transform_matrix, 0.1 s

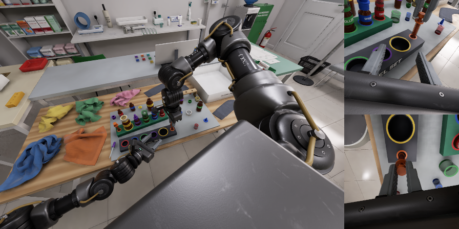R 413 -264 104, 0 0 -100, 99 -11 0, 17. L 398 -136 76, 37 -87 -31, -92 -39 0, 57. Base. Head -36 51. Camera 112 -45 637, 51 -37 -78, -59 -81 0
right matrix: 0.105 0.994 -0.003 0.413 0.994 -0.105 -0.001 -0.264 -0.002 -0.003 -1.000 0.104; gripper: 0.017
left matrix: 0.123 -0.920 0.371 0.398 -0.288 -0.391 -0.874 -0.136 0.950 0.001 -0.313 0.076; gripper: 0.057
base: 0.000 0.000 0.000
head: -0.627 0.890

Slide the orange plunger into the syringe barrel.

right matrix: 0.106 0.994 -0.002 0.413 0.994 -0.106 -0.001 -0.264 -0.001 -0.002 -1.000 0.104; gripper: 0.011
